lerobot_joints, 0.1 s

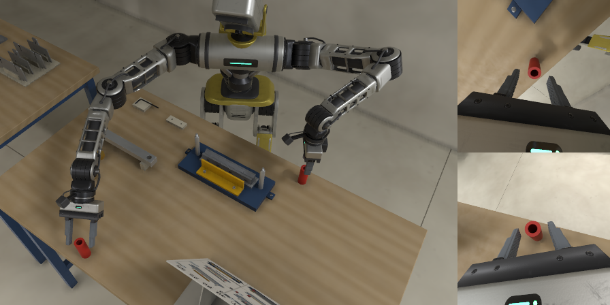R joints 88 43 -97 44 -89 38 6, 715 -432 69, 71 -3 -71, -4 -100 0, 56. L joints 125 51 -125 112 108 -77 142, 408 235 103, 0 0 -100, -100 0 0, 56. Torso joints 362. Base. Camera 1222 12 1119, -64 -3 -77, -6 100 1
{"right_j1.pos": 87.5, "right_j2.pos": 42.7, "right_j3.pos": -97.3, "right_j4.pos": 43.8, "right_j5.pos": -88.8, "right_j6.pos": 37.7, "right_j7.pos": 5.5, "right_grip.pos": 51, "left_j1.pos": 125.3, "left_j2.pos": 51.3, "left_j3.pos": -125.0, "left_j4.pos": 112.0, "left_j5.pos": 107.6, "left_j6.pos": -77.0, "left_j7.pos": 141.9, "left_grip.pos": 51, "t1.pos": 361.7, "forward.pos": 0.0, "left.pos": 0.0, "turn_left.pos": 0.0}

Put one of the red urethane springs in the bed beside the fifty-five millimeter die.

{"right_j1.pos": 86.5, "right_j2.pos": 41.5, "right_j3.pos": -96.8, "right_j4.pos": 41.7, "right_j5.pos": -88.1, "right_j6.pos": 37.1, "right_j7.pos": 4.3, "right_grip.pos": 51, "left_j1.pos": 125.3, "left_j2.pos": 51.4, "left_j3.pos": -125.0, "left_j4.pos": 112.0, "left_j5.pos": 107.6, "left_j6.pos": -77.0, "left_j7.pos": 141.9, "left_grip.pos": 51, "t1.pos": 361.7, "forward.pos": -0.1, "left.pos": 0.0, "turn_left.pos": 0.0}
